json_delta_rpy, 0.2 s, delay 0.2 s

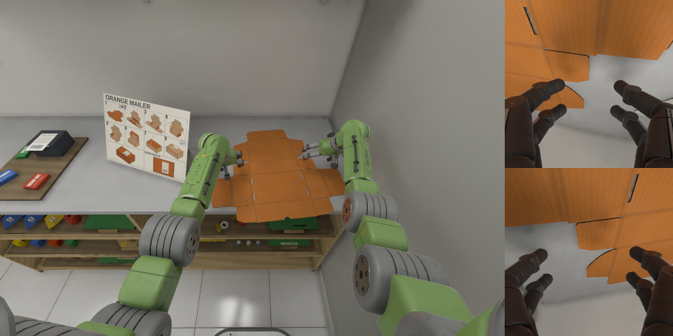R 778 -282 919, 47 21 -86, -12 98 17, 100, tips 18 -58 147, 18 58 147, -18 58 147, -18 -58 147. L 731 94 917, 52 -9 -85, -12 98 -17, 59, tips 18 38 147, 18 -37 147, -18 -37 147, -18 37 147. Base. Head 0 48. Camera 114 -1 1578, 67 0 -75, 0 -100 0

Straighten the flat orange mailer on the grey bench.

{"right": {"position": {"x": 0.6, "y": 0.4, "z": -15.0}, "rotation": {"roll": 0.0, "pitch": -0.4, "yaw": -0.5}}, "left": {"position": {"x": 2.1, "y": 1.0, "z": -14.8}}}
